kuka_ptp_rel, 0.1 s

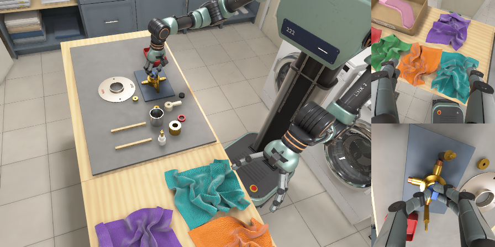R joints 4 44 94 41 -92 1, 456 -479 85, 8 -5 -100, 100 2 8, 7, tips 0 -12 144, 12 8 145, -12 16 147. L joints 24 0 113 0 -102 90, 603 239 269, 58 0 -82, 0 -100 0, 126, tips 0 75 145, 12 -74 147, -12 -74 147. Torso joints 782. Base. Camera 994 345 933, -43 -46 -78, -78 62 7

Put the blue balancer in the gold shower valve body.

R: PTP_REL {A1 0.34, A2 -0.10, A3 -0.09, A4 0.03, A5 -0.43, A6 -0.14}
R: GRIP(43.6)
R: SET_thumb({thumb_x 0.0, thumb_y -9.0, thumb_z 0.0})
R: SET_index({index_x 0.0, index_y 13.4, index_z 0.0})
R: SET_middle({middle_x 0.0, middle_y 8.0, middle_z 0.1})
